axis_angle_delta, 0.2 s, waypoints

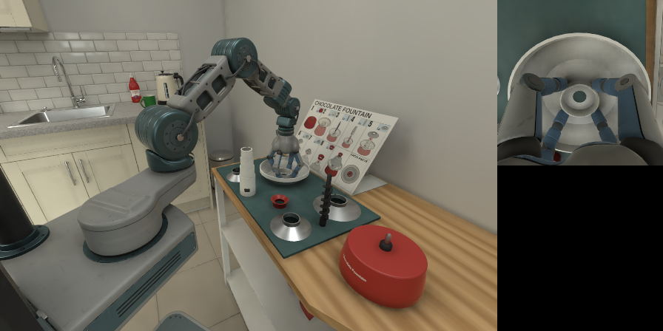R 661 -110 33, 0 0 -100, -11 -99 0, 65, tips 0 -42 158, 40 0 158, 0 42 158, -43 0 158. Base. Camera -130 -404 468, 78 45 -44, 49 -87 -3

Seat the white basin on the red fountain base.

position: 0.0 0.0 0.0; gripper: 4.6; thumb: 0.0 2.0 -0.7; index: -2.8 0.0 -1.1; middle: 0.0 -2.9 -1.1; ring: 3.1 0.0 -1.1
base: 0.0 0.0 0.0
